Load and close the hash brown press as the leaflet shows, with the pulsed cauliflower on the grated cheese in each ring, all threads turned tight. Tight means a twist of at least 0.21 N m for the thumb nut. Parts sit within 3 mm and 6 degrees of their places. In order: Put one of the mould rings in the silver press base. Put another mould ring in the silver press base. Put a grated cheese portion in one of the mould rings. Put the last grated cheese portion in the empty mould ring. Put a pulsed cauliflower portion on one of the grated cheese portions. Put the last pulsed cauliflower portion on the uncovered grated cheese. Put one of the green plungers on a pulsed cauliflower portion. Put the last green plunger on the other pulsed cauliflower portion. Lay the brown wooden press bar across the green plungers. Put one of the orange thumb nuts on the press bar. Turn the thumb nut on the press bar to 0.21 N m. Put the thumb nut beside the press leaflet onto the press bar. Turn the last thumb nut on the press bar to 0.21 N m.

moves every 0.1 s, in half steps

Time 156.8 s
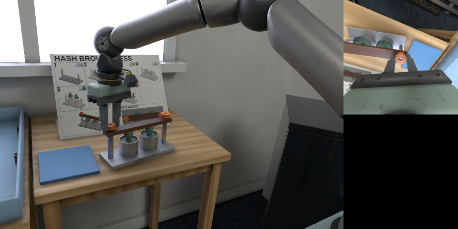C521 R463578416500600500434500425029e545493389

R500500500500578500500
R500500500500598500500
R500500500500608500500
R500500500500610500500
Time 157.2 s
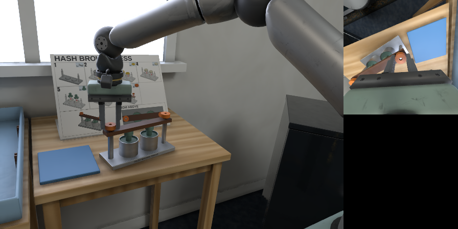C521 R463578416500600500401500489029e543490385

R500500500500608500500
R500500500500608500500
R500500500500610500500
R500500500500610500500
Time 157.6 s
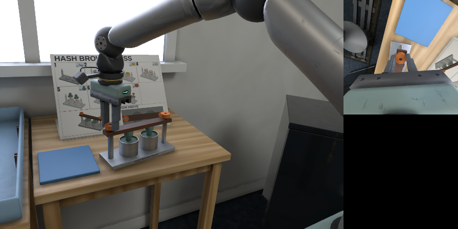C521 R463578416500600499425500566029e540488380

R500500500500608500500
R500500500501610498500
R500500500501610498500
R500500500500608500500
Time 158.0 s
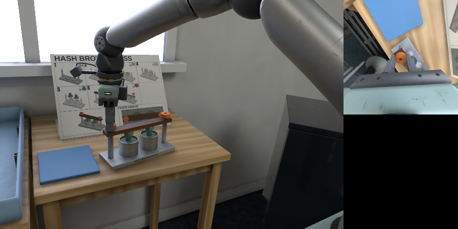C521 R463578416500600500499500600029e537487374

R500500500500608500500
R500500500500610500500
R500500500500610500500
R500500500500610500500
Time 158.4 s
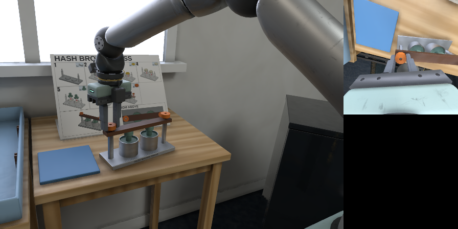C521 R463578416500600500573500568029e533487369

R500500500500610500500
R500500500500608500500
R500500500500608500500
R500500500500610500500
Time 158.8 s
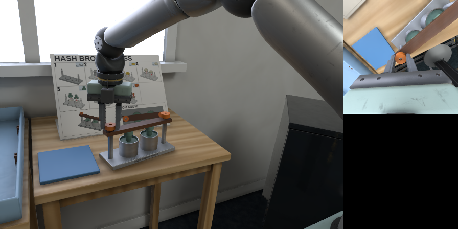C521 R463578416500600500600500492029e530487364

R500500500500610500500
R500500500500608500500
R500500500500608500500
R500500500500610500500
